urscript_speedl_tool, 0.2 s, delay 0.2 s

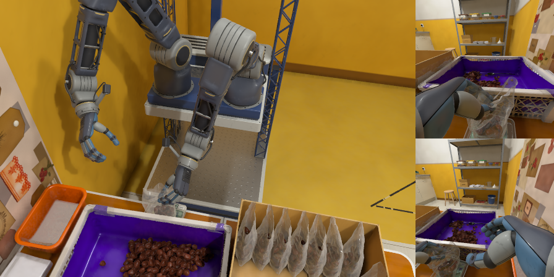R -263 673 646, 68 67 -30, -40 0 -91, 50, tips 13 8 104, 17 70 105, 3 71 105, -11 71 102. L -117 816 584, -70 68 -22, -31 0 95, 0, tips 12 -32 104, 18 -45 105, 4 -44 105, -10 -39 102. Camera 964, 2 69 72, 100 -2 0

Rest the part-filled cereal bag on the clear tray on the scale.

speedl(in_tool([0.000, 0.000, 0.000, 0.00, 0.00, 0.00]), a=5) # right
rq_move(97) # right
set_thumb([0.000, 0.000, 0.000]) # right
set_index([0.000, 0.000, 0.000]) # right
set_middle([0.000, 0.000, 0.000]) # right
set_ring([0.000, 0.000, 0.000]) # right
speedl(in_tool([0.000, 0.000, 0.000, 0.00, 0.00, 0.00]), a=5) # left
rq_move(164) # left
set_thumb([-0.001, 0.092, 0.007]) # left
set_index([0.000, -0.087, 0.006]) # left
set_middle([-0.003, -0.076, 0.003]) # left
set_ring([-0.005, -0.106, 0.001]) # left
